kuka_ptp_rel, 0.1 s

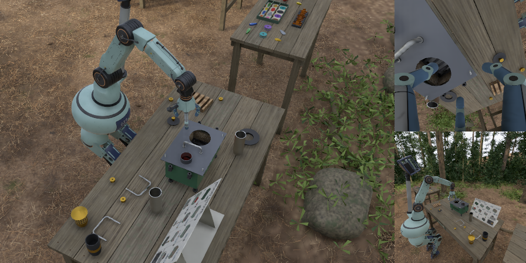R joints 12 13 91 9 66 -132, 470 -73 256, 0 10 -100, -44 89 9, 94, tips 0 -55 147, 48 27 147, -48 27 146. Torso joints 167. Base. Camera 1046 -1326 1575, -27 65 -71, 90 42 5

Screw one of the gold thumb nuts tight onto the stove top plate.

PTP_REL {A1 -2.41, A2 -2.57, A3 4.50, A4 -0.36, A5 -2.23, A6 -2.01}
GRIP(93.9)
